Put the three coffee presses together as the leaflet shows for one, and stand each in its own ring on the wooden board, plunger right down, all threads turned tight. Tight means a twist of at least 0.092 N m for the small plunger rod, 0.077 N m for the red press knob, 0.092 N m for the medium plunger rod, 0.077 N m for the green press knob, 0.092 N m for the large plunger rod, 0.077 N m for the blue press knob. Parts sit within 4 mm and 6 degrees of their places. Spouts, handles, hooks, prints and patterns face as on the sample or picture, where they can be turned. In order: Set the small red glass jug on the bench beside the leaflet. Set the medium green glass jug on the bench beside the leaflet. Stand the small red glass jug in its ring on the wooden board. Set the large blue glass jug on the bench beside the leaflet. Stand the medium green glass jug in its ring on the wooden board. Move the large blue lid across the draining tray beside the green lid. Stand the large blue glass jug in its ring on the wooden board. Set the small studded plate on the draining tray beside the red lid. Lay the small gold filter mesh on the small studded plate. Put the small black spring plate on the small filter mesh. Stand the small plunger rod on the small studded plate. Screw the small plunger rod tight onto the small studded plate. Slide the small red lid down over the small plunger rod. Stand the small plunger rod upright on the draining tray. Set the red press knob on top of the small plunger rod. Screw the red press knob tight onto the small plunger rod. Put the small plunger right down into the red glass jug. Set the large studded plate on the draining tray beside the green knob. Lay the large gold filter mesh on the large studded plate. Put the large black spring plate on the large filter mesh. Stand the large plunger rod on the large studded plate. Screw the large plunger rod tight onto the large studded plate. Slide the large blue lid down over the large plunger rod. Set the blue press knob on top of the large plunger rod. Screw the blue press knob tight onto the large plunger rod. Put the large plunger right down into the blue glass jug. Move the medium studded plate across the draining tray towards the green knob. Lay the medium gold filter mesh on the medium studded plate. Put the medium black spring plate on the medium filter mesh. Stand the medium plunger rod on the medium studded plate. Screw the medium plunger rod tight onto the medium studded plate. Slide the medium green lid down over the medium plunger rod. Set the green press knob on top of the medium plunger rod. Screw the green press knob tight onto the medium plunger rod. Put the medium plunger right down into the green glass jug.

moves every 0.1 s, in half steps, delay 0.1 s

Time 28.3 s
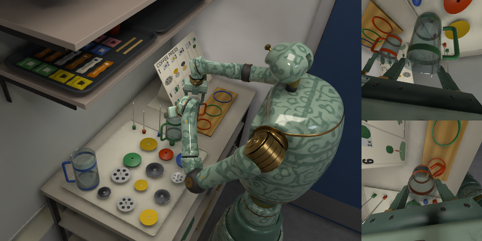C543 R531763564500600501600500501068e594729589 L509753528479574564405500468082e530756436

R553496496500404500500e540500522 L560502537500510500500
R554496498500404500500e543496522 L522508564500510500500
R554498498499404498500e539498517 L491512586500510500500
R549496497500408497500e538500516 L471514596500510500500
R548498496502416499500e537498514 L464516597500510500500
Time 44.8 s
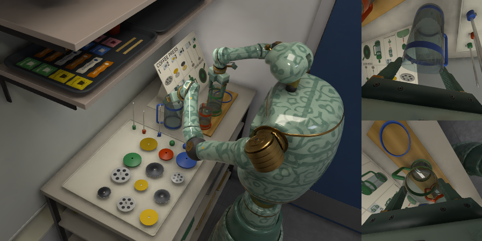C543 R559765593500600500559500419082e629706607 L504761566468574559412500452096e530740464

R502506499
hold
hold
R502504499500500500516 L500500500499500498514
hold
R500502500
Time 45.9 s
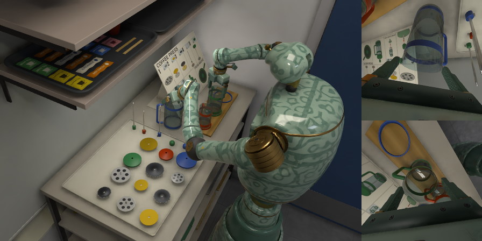C543 R559764592500600500559500419098e630707607 L504759565468574559412500452110e530740464

R473456485500492500513 L516468462
R449466471500484500500 L520490444
R425478460500478500500 L522518427500502500500
R408488451500474500500 L523540413500504500500e498550417
R400494447500470500500 L526554403497504500500e501552405
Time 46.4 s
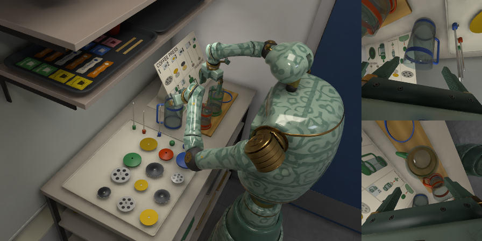C543 R547756586500600500568500427110e618705606 L509757551468574559412500453110e529746455

R400494447500470500500 L527558402497504500500
R401496445501470502500 L527558402499504498500
R401496445501470502500 L527558402499504498500
R402496447501470502500 L527558402499504498500
R405494450501472502500 L529558404497504500500
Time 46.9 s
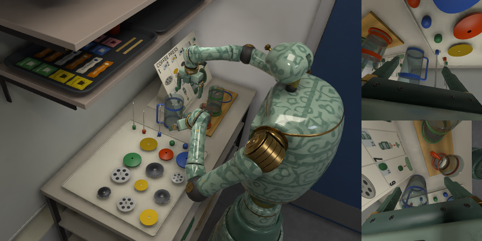C543 R520755572501600500586499448110e590707596 L516771526471575560410500456110e531758429

R421496458501478502500 L528556407498504501500
R444498470500484503500 L527554408500504500500
R469498484500490503500 L522544424499504498500
L516532446
L511518471
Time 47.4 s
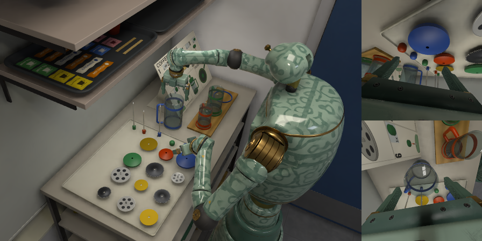C543 R505754564500600500593500463110e574707582 L522785503473575560409500459110e538760401

L504508489500502500500
R500500500500500500500
hold
L500498500
hold
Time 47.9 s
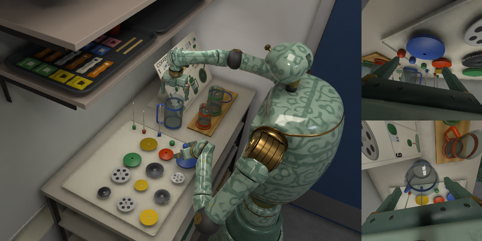C543 R505754564500600500593500463110e574707582 L523786501474575560409500459110e539759396

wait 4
R500504500 L502506499
R500510500 L500514497
R502518499 L502524496
R502524499 L501532494
R502528499 L500534497
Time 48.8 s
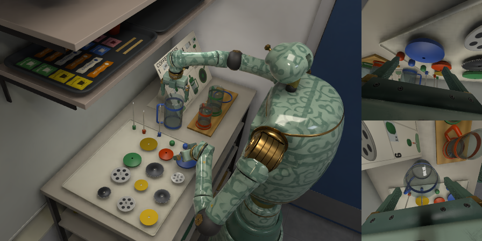C543 R505757564500600500593500463110e574708582 L523790500474575560409500459110e540759396

R502528499 L499532498
R502520499 L500522500
R502512499 L502514499
R500504500 L503506500
hold
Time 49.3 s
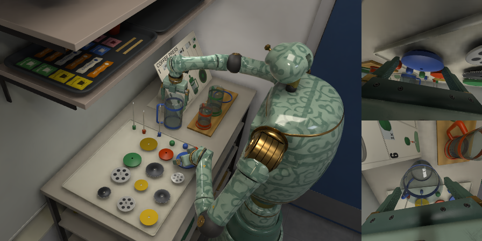C543 R505762564500600500593500463110e574712581 L522796500474575560409500459110e542760395

L502500499
R502500499500500500480 L502500499498500501483
hold
L500498500500500500500
hold
